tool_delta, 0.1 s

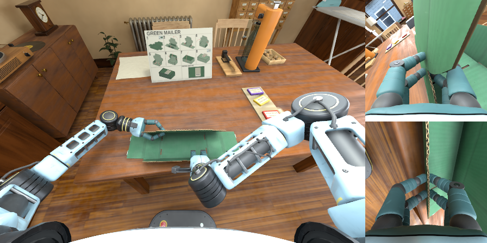R 58 515 207, 0 80 60, 1 -60 80, 0, tips 19 -4 128, 19 8 129, -19 10 129, -19 -3 127. L -89 494 329, 96 26 -8, -21 49 -84, 0, tips 18 6 130, 19 -7 130, -19 -6 129, -19 6 131. Base. Head 0 52. Camera 558, 0 79 62, 100 0 0

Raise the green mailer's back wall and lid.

R500502501516500500500t500521487i500463470m500468476r500526481 L501490500501504476500t500473481i500539468m500532477r500463469 B500500500
